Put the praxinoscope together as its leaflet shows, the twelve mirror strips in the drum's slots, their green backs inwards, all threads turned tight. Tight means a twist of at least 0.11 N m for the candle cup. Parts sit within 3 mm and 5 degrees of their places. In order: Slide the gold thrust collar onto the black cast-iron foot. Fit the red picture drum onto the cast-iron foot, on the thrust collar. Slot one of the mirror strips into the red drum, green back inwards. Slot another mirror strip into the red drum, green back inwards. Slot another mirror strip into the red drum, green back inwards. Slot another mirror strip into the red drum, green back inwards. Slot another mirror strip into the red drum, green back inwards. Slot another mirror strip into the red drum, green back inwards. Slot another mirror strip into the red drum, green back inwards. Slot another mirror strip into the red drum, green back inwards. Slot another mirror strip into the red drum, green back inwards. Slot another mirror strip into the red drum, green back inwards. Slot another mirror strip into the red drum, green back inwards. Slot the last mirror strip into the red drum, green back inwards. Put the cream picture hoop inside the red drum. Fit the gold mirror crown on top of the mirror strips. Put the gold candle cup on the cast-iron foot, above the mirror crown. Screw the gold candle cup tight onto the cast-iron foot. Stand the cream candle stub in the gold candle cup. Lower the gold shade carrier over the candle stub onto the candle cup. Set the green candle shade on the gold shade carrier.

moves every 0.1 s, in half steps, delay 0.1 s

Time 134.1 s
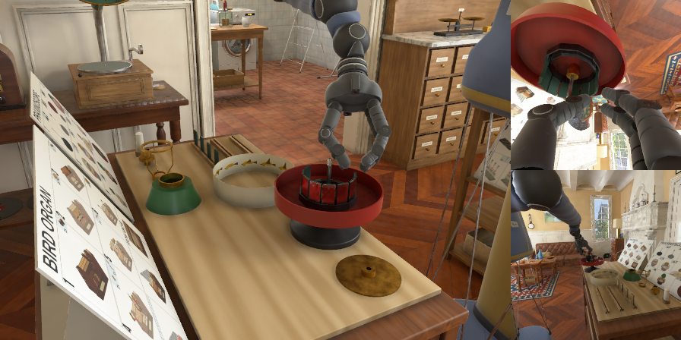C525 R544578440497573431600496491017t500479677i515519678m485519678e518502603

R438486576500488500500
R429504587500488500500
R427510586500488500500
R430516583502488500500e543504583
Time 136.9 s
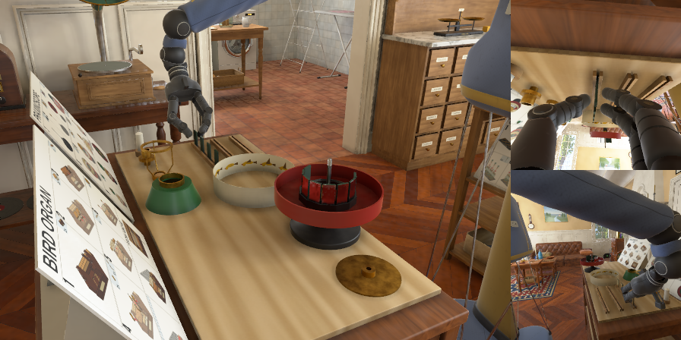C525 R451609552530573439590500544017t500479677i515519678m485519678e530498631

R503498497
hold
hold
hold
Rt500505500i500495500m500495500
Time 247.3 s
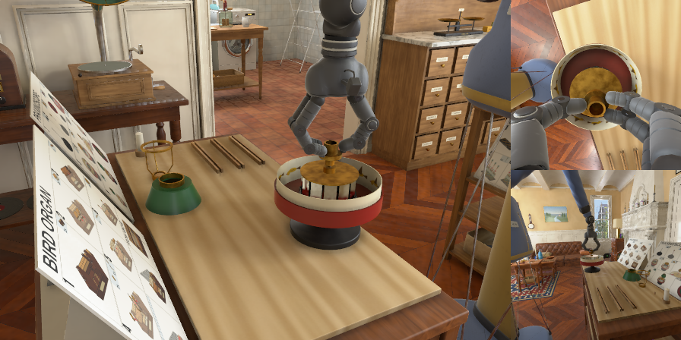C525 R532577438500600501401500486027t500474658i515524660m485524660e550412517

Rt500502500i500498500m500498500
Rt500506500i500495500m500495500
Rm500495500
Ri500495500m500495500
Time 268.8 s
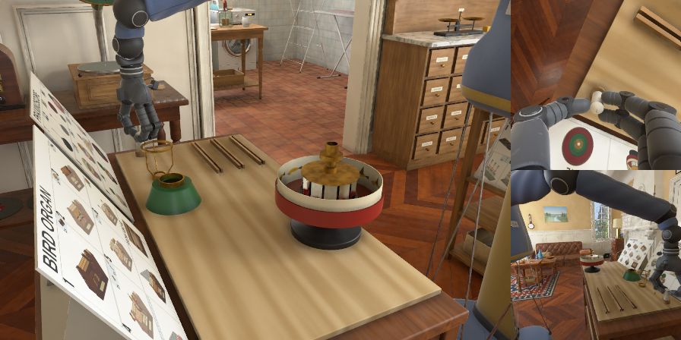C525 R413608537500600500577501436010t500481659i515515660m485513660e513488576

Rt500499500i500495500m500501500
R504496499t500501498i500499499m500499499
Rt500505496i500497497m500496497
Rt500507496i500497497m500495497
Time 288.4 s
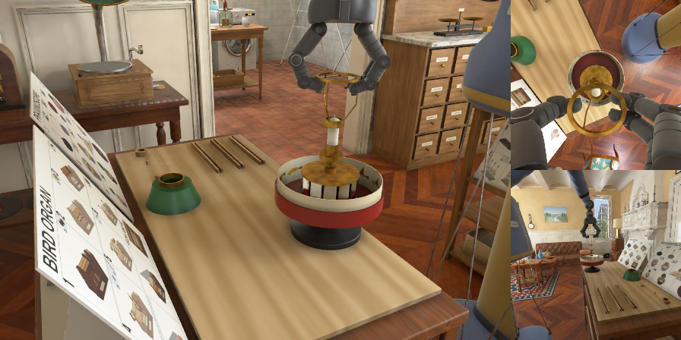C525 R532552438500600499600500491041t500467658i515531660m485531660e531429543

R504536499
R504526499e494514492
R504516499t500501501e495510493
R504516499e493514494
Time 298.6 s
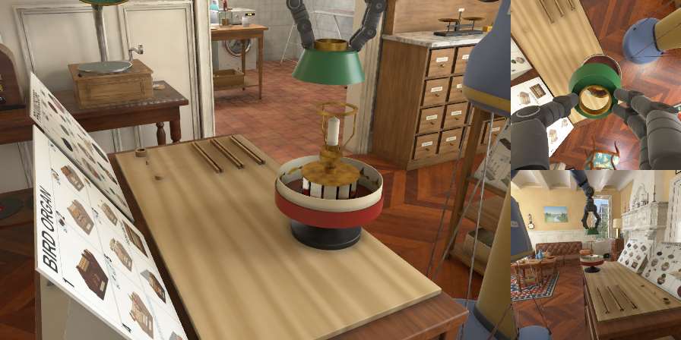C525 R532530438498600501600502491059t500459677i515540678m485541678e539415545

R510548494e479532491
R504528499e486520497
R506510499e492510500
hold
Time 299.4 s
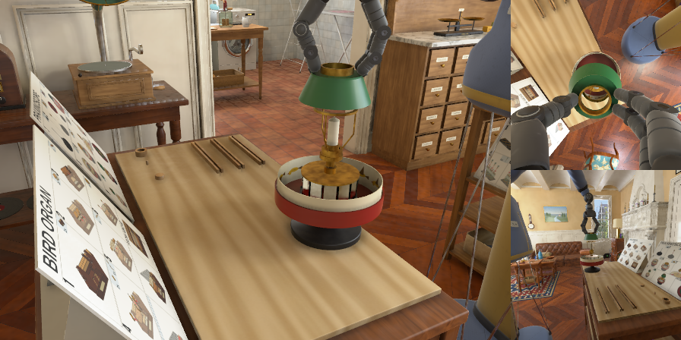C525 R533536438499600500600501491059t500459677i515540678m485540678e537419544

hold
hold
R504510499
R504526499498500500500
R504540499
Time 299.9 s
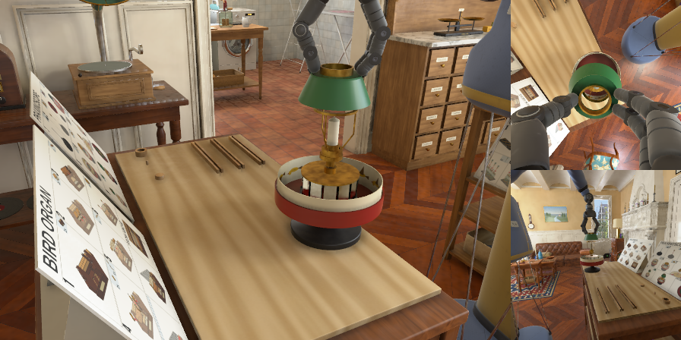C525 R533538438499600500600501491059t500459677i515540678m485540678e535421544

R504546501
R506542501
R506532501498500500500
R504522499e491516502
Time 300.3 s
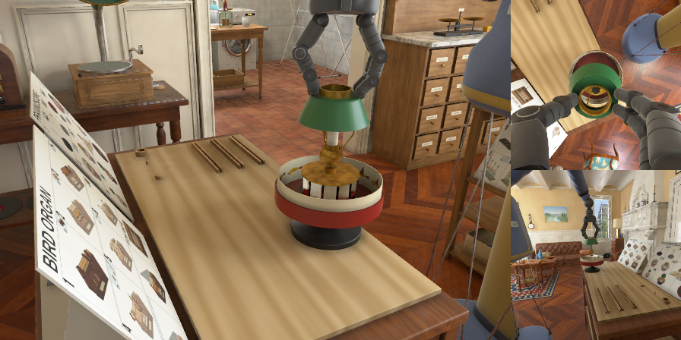C525 R533548438500600499600500491059t500459677i515540678m485541678e532427544

R504516501
R504506499
hold
hold
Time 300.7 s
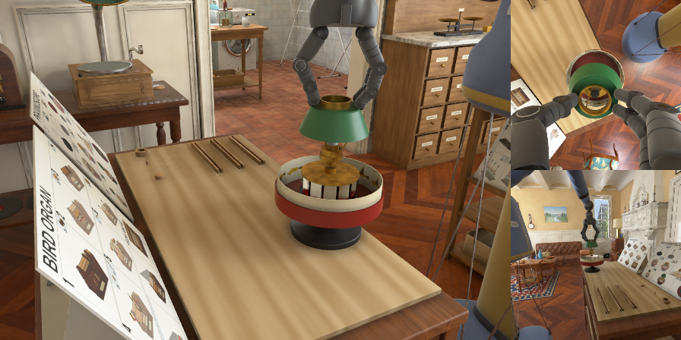C525 R533550438500600499600500491059t500459677i515540678m485541678e531428544

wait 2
R502498498t500513497i500490498m500490498
Rt500504499i500498499m500498499
Rt500493500i500507500m500507500
Rt500489500i500510500m500510500
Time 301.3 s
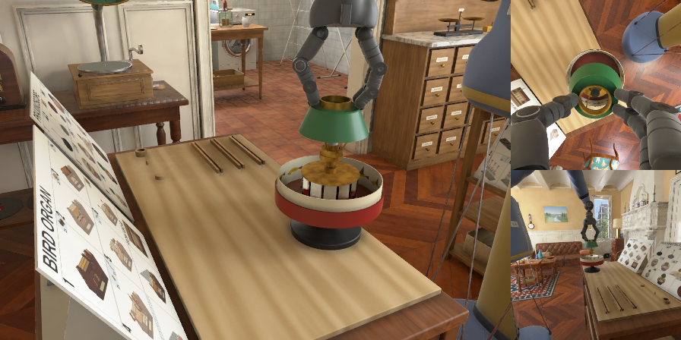C525 R533550438500600499600500491061t500458676i515541678m485541678e531428544

Rt500489500i500510500m500510500
Rt500494500i500505500m500505500
hold
hold
R502490498
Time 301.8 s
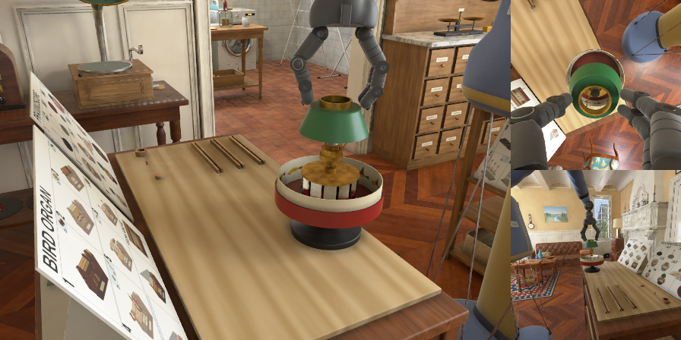C525 R533550438500600499600500491080t500448676i515550678m485550678e531428544

R502478498
R505462497
R505446495
R503436486
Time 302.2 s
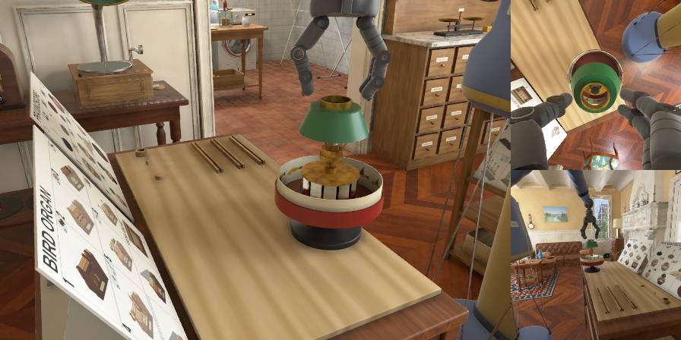C525 R533541438500600498600500491080t500448676i515550678m485550678e533425545

R502430474e524464483
R500430465e529464474
R501432461
R501444467
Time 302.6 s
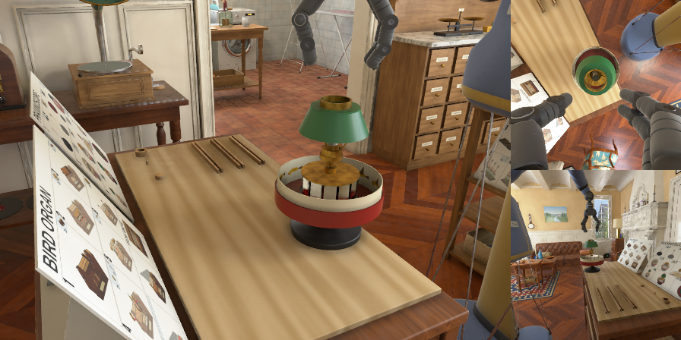C525 R533529431500600498600500491080t500448676i515550678m485550678e539417540

R501458478
R501476486
hold
R505496497
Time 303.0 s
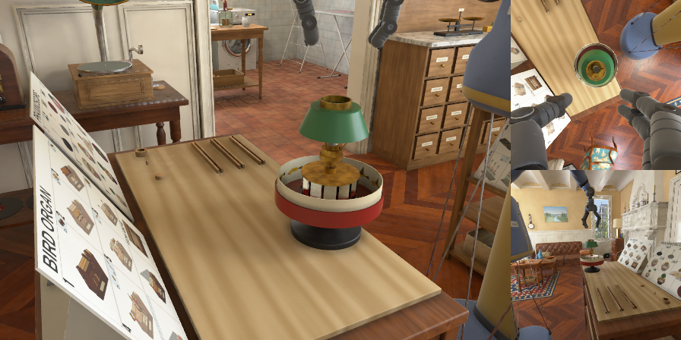C525 R532523428500600499600500491080t500448676i515550678m485550678e542414538

R504498499
hold
hold
hold
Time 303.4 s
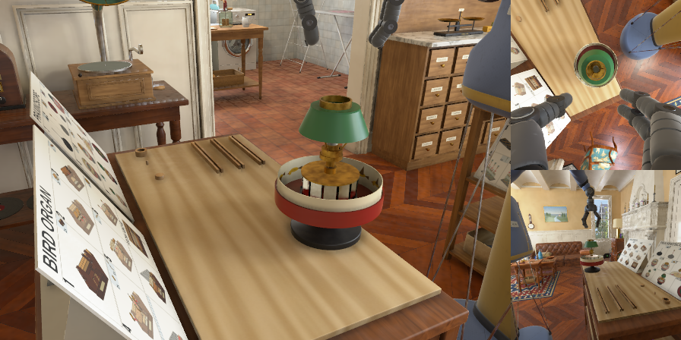C525 R533523428500600499600500491080t500448676i515550678m485550678e542414538

hold
hold
hold
hold
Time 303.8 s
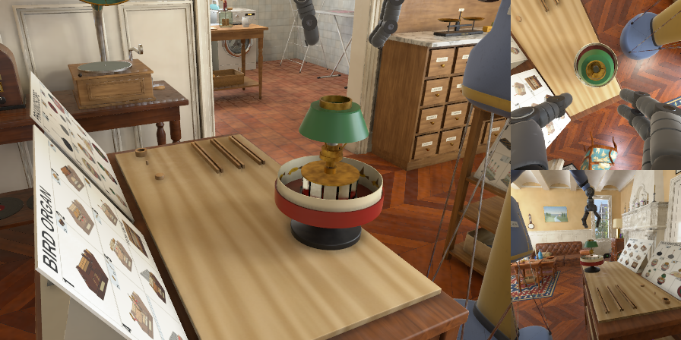C525 R533523428500600499600500491080t500448676i515550678m485550678e542414538

done
